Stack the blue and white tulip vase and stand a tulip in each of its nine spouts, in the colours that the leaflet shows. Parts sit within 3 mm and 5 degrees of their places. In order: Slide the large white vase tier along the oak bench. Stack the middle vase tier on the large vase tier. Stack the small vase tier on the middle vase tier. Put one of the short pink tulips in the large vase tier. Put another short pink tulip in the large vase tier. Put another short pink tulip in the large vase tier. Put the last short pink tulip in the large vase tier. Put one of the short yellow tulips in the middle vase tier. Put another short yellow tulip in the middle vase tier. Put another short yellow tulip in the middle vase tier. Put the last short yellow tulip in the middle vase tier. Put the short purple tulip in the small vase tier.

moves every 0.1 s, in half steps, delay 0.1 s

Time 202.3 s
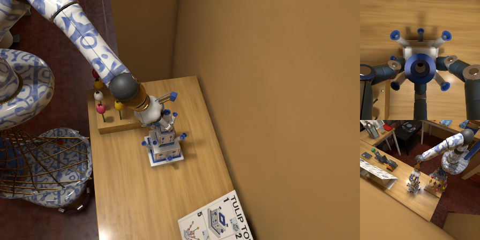C559 R501698368541590513481522404028t500472645i525514646m492506639e418603402

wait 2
Rt500513495i485485492m503498498
R497498501t500500501i499500500m501500500
Rt500499500i501500500m499501500
Rt500499500i502500500m498501500
Rt500499499m497502500
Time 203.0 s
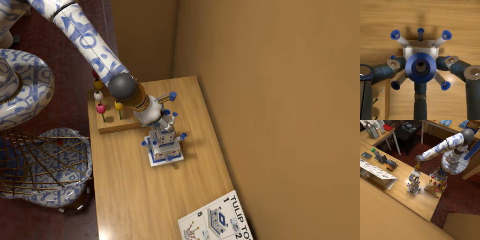C559 R501698368541590513480522405032t500470646i527517646m491506639e418603402

R500496500t500498500i502500500
R493484496t500491500i507503500m485508504
R485468494t500491501i508504500m482510506
R476452494t500494501i505503500m483509506
R469444494t500499500i501500500m489506504e466472509
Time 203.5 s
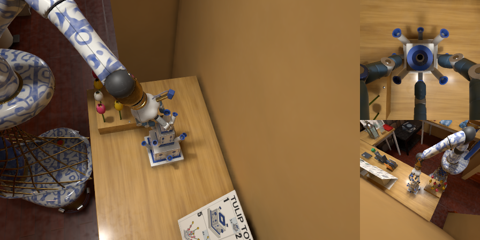C559 R498691367542590513481522404056t500461647i534520646m474515645e413599402

R455456498t500501500m494503502
R447474505m496502501
R452486508501500503500i499500500
R467496507
R482500504
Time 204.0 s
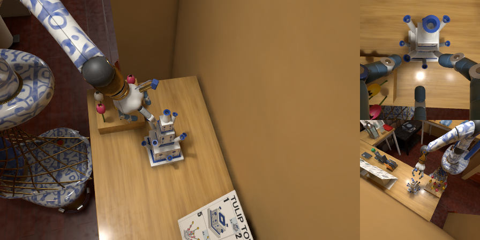C559 R486685368541590513480523405059t500462647i533519647m468519647e403591403

hold
hold
hold
R500500500 B499499500
B497495500
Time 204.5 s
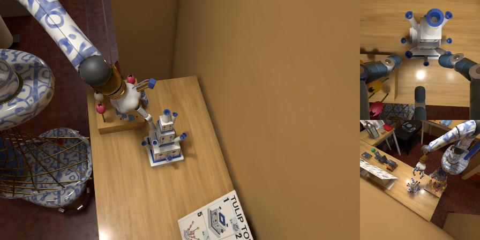C559 R485685368541590513480522405060t500462647i533519647m468519647e402591403

B494489500
B491482500
B488477500
B485472500
B482468500
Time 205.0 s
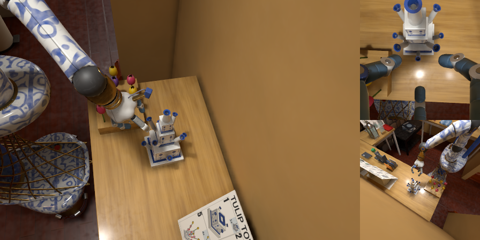C559 R482685356541591513480522405060t500462647i533519647m468519647e399591392

B480464500
B479461500
B478459500
B478458500
B478458500
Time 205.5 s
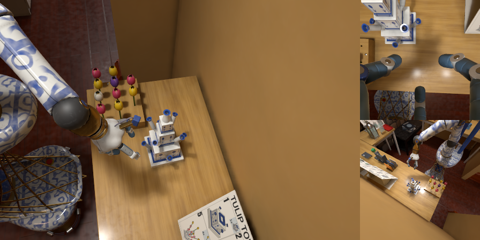C559 R475685333541590513480522405060t500462647i533519647m468519647e393591368

B478459499
B479461499
B480464500
B482467500
B485472500
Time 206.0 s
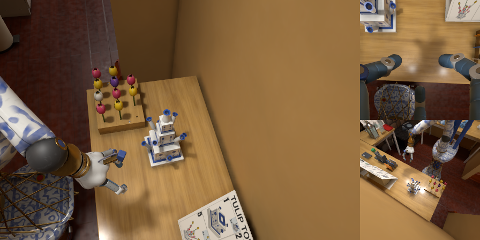C559 R469685309541590513480523405060t500462647i533519647m468519647e387591345

B488476500
B490481500
B493488500
B496494500
hold
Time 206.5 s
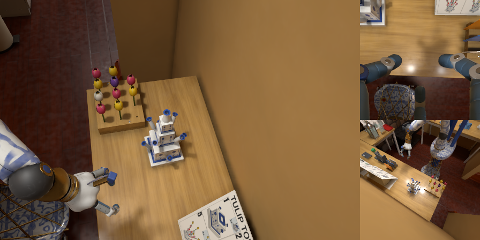C559 R466685300541590513480523405060t500462647i533519647m468519647e384591335

hold
R500500504
R494502528496496498500
R488504555493492496500
R484506580489488494500
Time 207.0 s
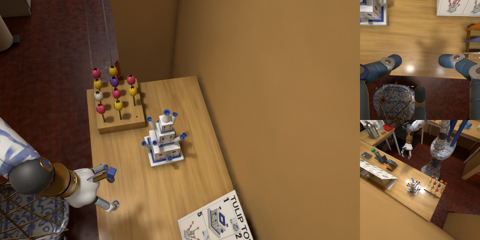C559 R465685306542590512483520403060t500462647i533519647m468519647e380589337

R482508595487486495500
R482510604485484494500
R481510606485484494500
R478510607485486494500
R479510605486486492500
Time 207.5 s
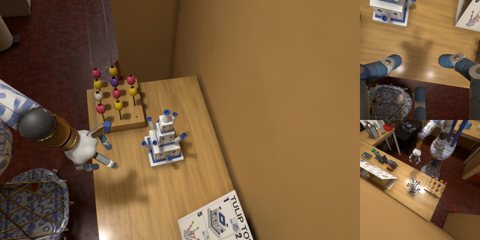C559 R460688334545589505498507400059t500462647i533519647m468519647e369584347

R479510605486484492500
R479510605485484494500
R480510608487484495500
R480510608487484495500
R478510604486484492500
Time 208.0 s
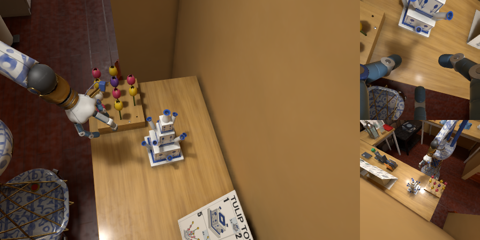C559 R455691364550587500513493401059t500462647i533519647m468519647e360587363

R475510605486484492500
R471510603486484492500
R465510602486484492500
R456510597486484492500
R449510593486484492500
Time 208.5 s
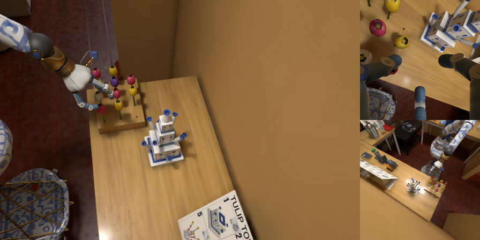C559 R446694392556583496527478406059t500462647i533519647m468519647e344597384

R442510589485484494500
R440510590485484494500
R438510589486486492500
R439510587488486493500
R438510589487484495500
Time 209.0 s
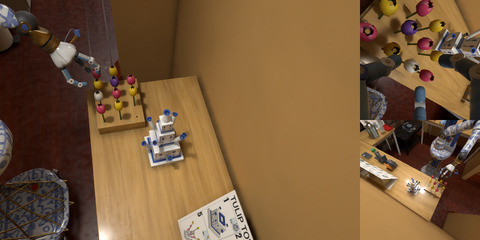C559 R430697417562578494538463415059t500462647i533519647m468519647e323612396

R442512585485484494500
R454524575488486493500
R472536560491488495500
R495538534495494497500
R512532511498498499500
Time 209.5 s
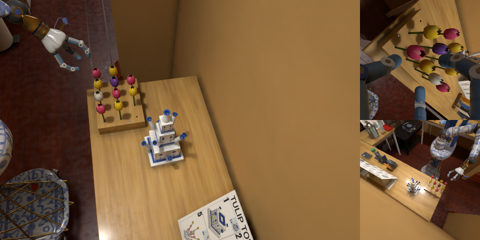C559 R420704435566575492545452424059t500462647i533519647m468519647e314626403

R511520501
hold
hold
hold
R514514496t500503500i498499500m502499500
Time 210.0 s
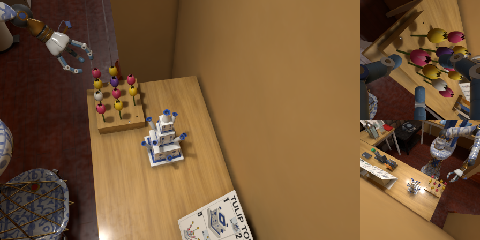C559 R422707435566575493545453424059t500462647i533519647m468519647e315627404

R527530492t500505500i496498500m504498500
R533538490t500505500
R533538493502498501500t500505500i496497500m504498500
R530534496t500505500i496497500m504497500
R523528496t500505500i496497500m504497500
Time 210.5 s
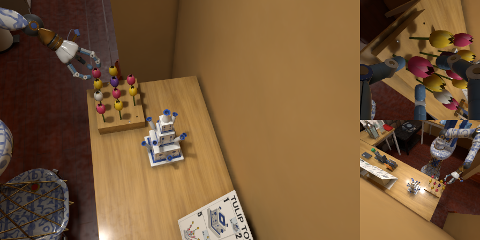C559 R430716433566575493545453424047t500469646i528516646m473516647e323632407

R513514498t500505500i496498500m504497500
Rt500505500i496498500m504498500
Rt500505500i496498500m504498500
Rt500505500i496498500m504498500
Rt500505500i496498500m504498500
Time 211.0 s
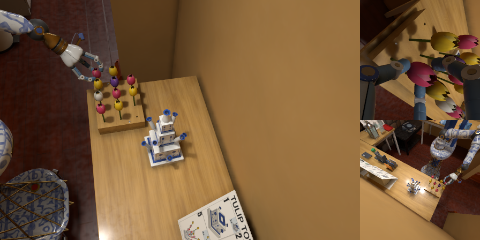C559 R432718433566575494546453424034t500477647i523513647m478513647e325632408

Rt500499500i496498500m501500500
Rt500503498i496498498m504497498
R500496500t500505498i494497497m506496497
R500478500t500505499i496498498m505497498
R500456500t500504499
R501438498
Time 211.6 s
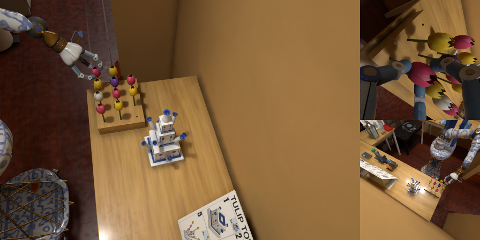C559 R431713433566575494546453424032t500477647i521512646m478512647e324629407

R501424498m505497498
R502416496
R505410496502500501500t500504498i495497498m506497498
R507402492504498502500e497448469
R508398489506498501500
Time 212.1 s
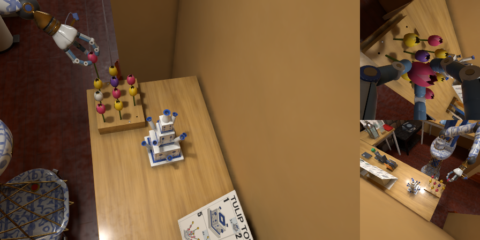C559 R432689432565576496547455424032t500478646i521512646m479512647e323616399

R518402480506498501500
R530410466506496501500
R544430449508496502500
R555448432508498502500
R562466424506498501500
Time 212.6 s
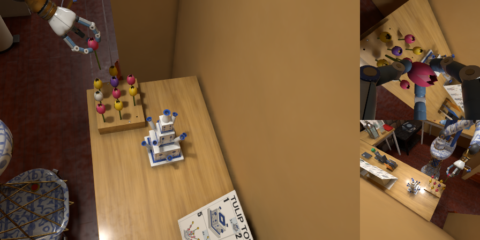C559 R442667421564577504550462422032t500478646i521512646m479512647e330599386

R564478421505498503500
R565482419505498503500
R566484420506496501500
R566484420506496501500
R565482419508498502500
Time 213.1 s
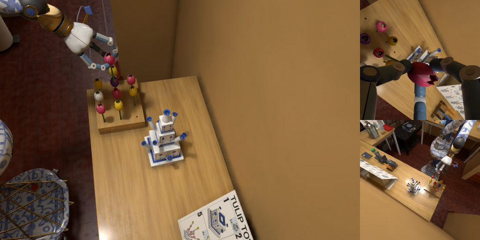C559 R460662399563577510553467422032t500478646i521512646m479512647e346588371

R565482419508498502500
R564482421506496501500
R564484421506496501500i495498499m505496498
R565484422508496502500
R566482420508498502500
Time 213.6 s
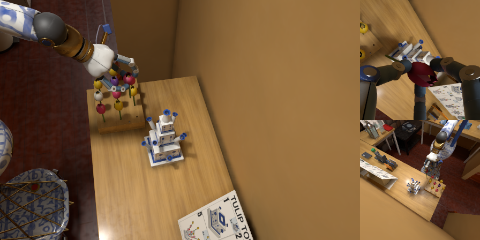C559 R478657377561577517556473422032t500478646i521512646m478512647e362585357

R566482417508498502500e557512474
R565482419508496502500
R565486422506496501500
R566494420506498501500
R564508421509496500500
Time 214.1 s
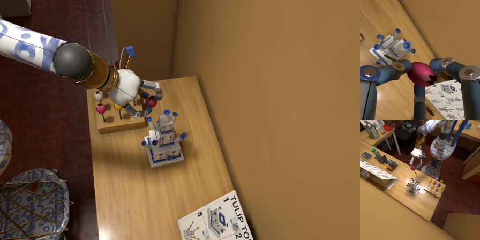C559 R496653354559578523558479422032t500478646i521512647m478512647e380590350

R561530426509496500500
R554552434509496500500
R545570447509496500500
R538584455508498502500
R534590459506498501500e556552473
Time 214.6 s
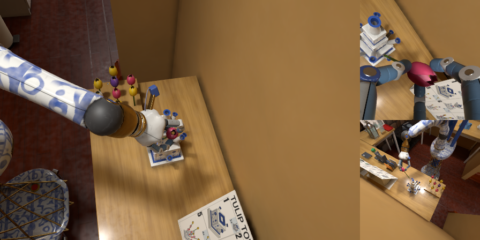C559 R510668337556576532562487422032t500478646i521512647m478512647e398603339

R531590464507498499500e550554475
R521586477504498500500
R514576492504498500500
R505558503
R498540508
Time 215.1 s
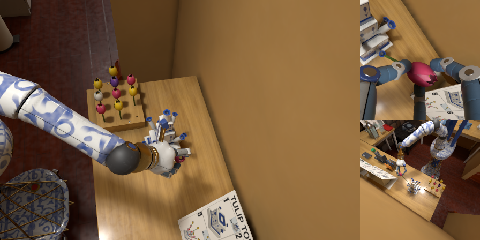C559 R515689332555575536563491423032t500478646i521512647m478512647e408615334

R496520507
hold
hold
hold
R494512506497502496500
R492524511497502494500
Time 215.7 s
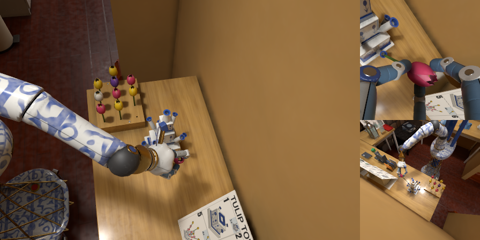C559 R515692333556575536563490423032t500478646i521512647m478512647e408614334

R493524512
R496522511
R497526510
R497526510
R497530510503500499500
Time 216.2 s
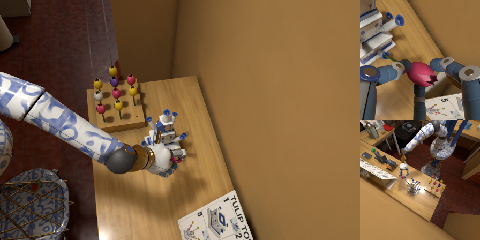C559 R514699336558574535562487423032t500478646i521512647m478512647e409615335

R497536510506500501500
R496534507
R497528505504500502500
R497518505t500503499i495497497m506497497
hold
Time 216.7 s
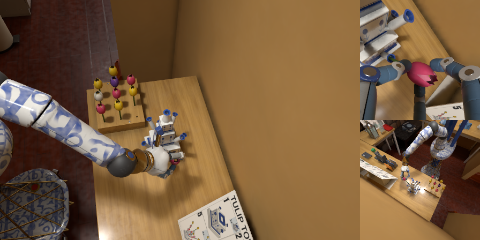C559 R513708339557573537562491422032t500478646i521513647m479512647e411619333

hold
hold
R500500500i496497499m504497499
Rt500501500i499499500m501499500
Rt500499500i501500500m499500500
R498496499t500498500i501501500m499501500
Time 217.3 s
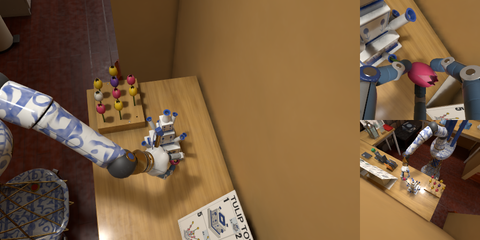C559 R513708338557573537562491422033t500478646i522513646m478513646e411619333

R488486493t500498500i501501500m498501500
R476472489t500497500i502501500m498501500
R458460493497500501500t500493500i505503500m495503500e467452510
R443458505493500501500t500488500i510506500m490505500e455440519
R430468532488498500500t500489500i508505500m492504500e445436529
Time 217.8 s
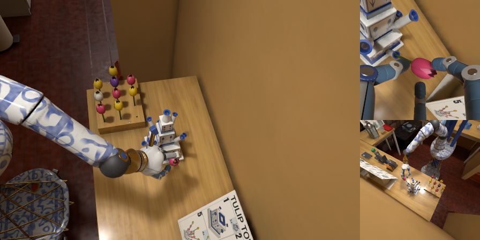C559 R506701337557574536562490422042t500472646i526515646m474515646e404608335

R421478553483496502500
R418484562479494505500i502501500
R418486567479494505500m499501500
R418486567480496503500
R419488565480496503500
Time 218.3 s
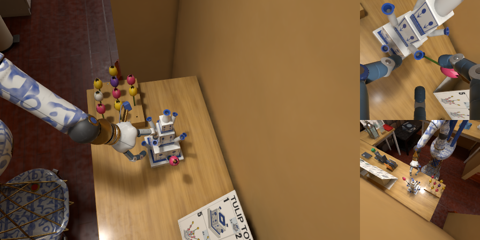C559 R484696352555579526565478427059t500463646i532519646m468519647e386593345

R419490565480496503500
R419492565480496503500
R418498567479496505500
R419504570477496504500
R420508568478496502500
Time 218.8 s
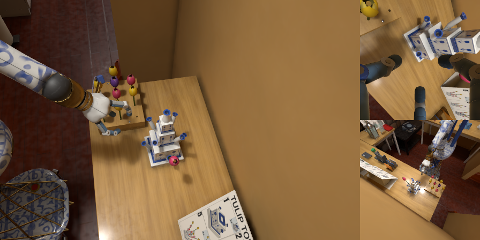C559 R461695370552584513569467435059t500463646i532519646m467519647e366588361

R421512566480496503500
R421516566480496503500
R425520566479496500500
R440530556482496499500
R462542541486498501500
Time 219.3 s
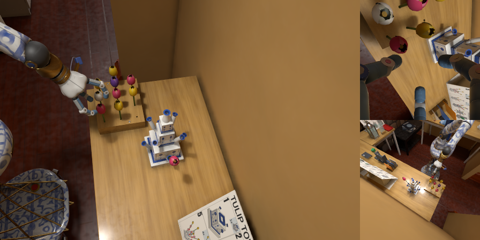C559 R440700388550587499572458445059t500463646i532519646m467519647e344596383

R488544523
R502536508
R504520500
R502506501500498500500
hold
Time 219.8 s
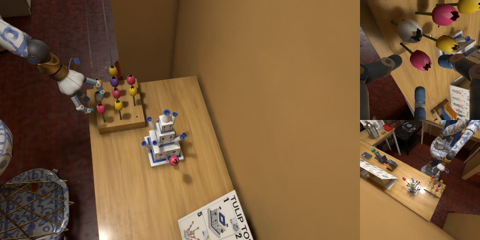C559 R437709392549587495573456448059t500463646i532519646m467519647e345602389

hold
hold
hold
R506510497t500504500i496498500m504497500
R515522494
R518530496497500501500t500504500i496498500m504498500
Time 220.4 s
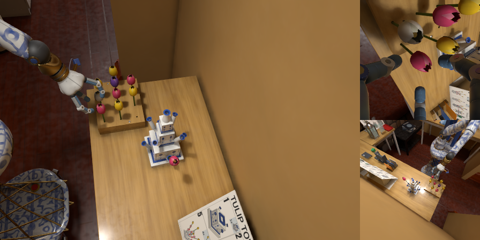C559 R438710392550587495573456448056t500464646i531518646m469518647e348602389

R518532496t500504500i496498500m504498500
R515526497t500504500i496498500m504498500
R513518498t500504500i496498500m504498500
R506510501t500504500i496497500m504498500
Rt500504500i497497500m504498500
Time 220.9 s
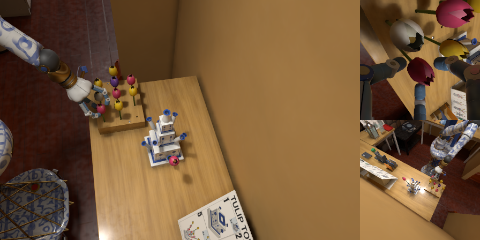C559 R443717391549587494573455449043t500471646i525515646m475515646e354606391

Rt500504500i497497500m504498500
Rt500504500i496498500m504498500
Rt500504500i496498500m504498500
Rt500504500i496498500m504497500
Rt500501500i499499499m502499499
R501496498t500503498i494497497m506496497
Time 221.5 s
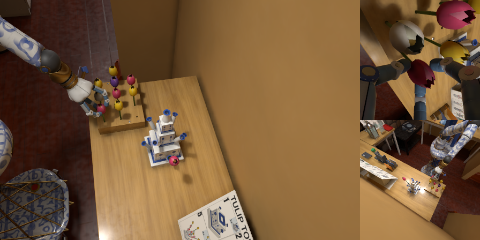C559 R443718391549587494573455449032t500476647i521512647m479512647e355606391

R501478498
R500456500m505497498e469488494
R498436499e458484493
R502424496501502498500i496498499e458482489
R512432482506512494500
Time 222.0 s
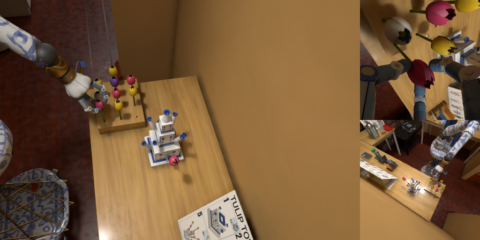C559 R443706391549587495573455449031t500476646i520511646m480512646e347602389

R524446465507522490500
R533460456509528487500
R536474451510530485500
R535480448510530485500
R533480447510532485500
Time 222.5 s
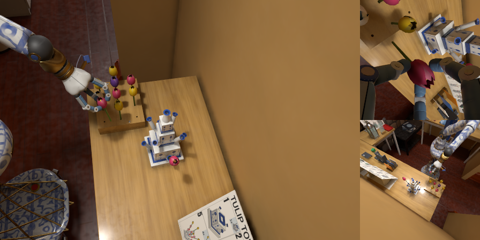C559 R450694380556582490554454430031t500476646i521511646m480512646e346601388

R533482447511532483500
R535482448511532483500
R535480448512530486500
R536482451510530485500
R537494457510528485500
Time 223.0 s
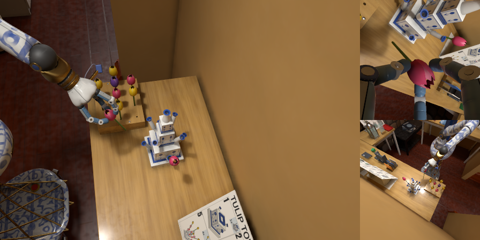C559 R460689365563575481524458413031t500476646i521511646m480512646e351604391

R537508465509524487500
R529520480504514493500
R519526494502506496500
R509518500
hold
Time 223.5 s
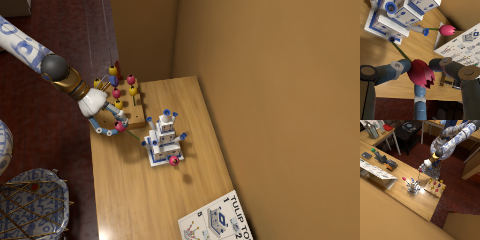C559 R468693359565572475507462408031t500476646i521511646m480512646e358609393

hold
hold
R505512503496502500500
R511526506492502498500
R512528507
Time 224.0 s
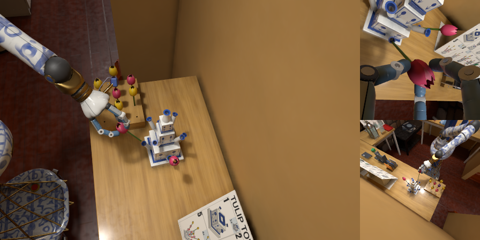C559 R469696359565570472506459409031t500476646i521511646m480512646e359613396

R511524504
R511524501
R510528503501500498500
R508532502500500496500
R508534502500500496500
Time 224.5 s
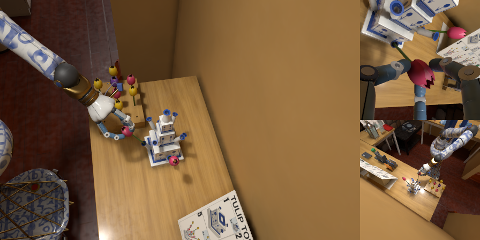C559 R472704360567569472505458409031t500476646i521511646m480512646e364617396

R507534504503500495500
R507530504503500495500
R504518500
hold
Rt500502500i494498498m505496498
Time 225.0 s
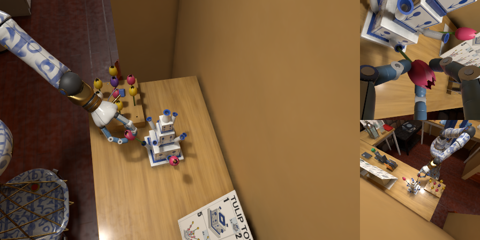C559 R473710361569567472503459409031t500477645i521511646m480512646e369617395

hold
Ri496499499m503497499
R499500502t500501500i499499500m501499500
Rt500499500i501500500m500501500
Ri501500500m499501500
R497498501t500498500i502501500m498501500
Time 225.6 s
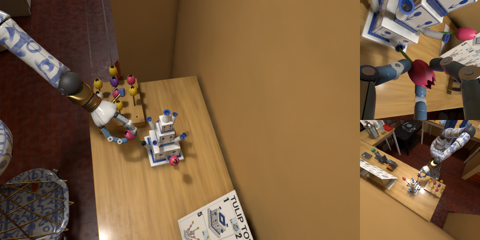C559 R473710361569567472503459409033t500476646i522512647m479513647e369617395

R486486504t500497500i502501500m498501500
R474472511500498500500t500494500i505503500m494503500
R469462519497490501500t500488500i510506500m489505500
R470460525496478500500
R479470525493470501500i506504500
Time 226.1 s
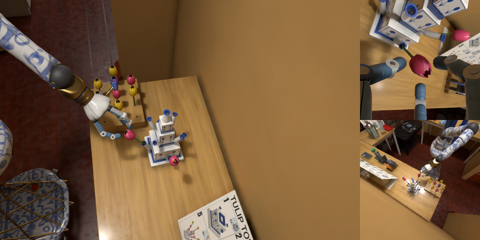C559 R467702366571567477511458410054t500465646i530517647m470518647e361608391

R492478523491466500500
R499482527491464500500i501501500
R502482526493464501500t500499501
R501482523493464501500
R501482523493464501500
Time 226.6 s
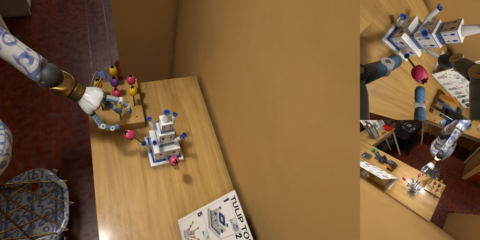C559 R466696373576565496539450423060t500462647i533519647m467519647e366594373

R500484525493464501500
R500484525493464501500
R501486523493462501500
R499488522493462501500
R497490521493464501500
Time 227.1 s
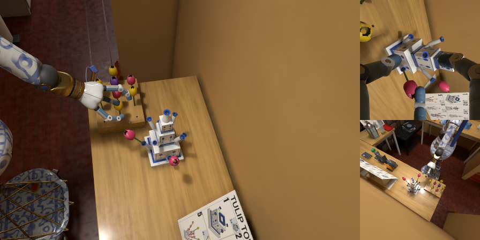C559 R466692380574565517562444445060t500462647i533519647m467519647e370588358

R496492520493464501500
R497494519492464502500
R497496519492464502500
R492502519493464501500
R490504518493462501500
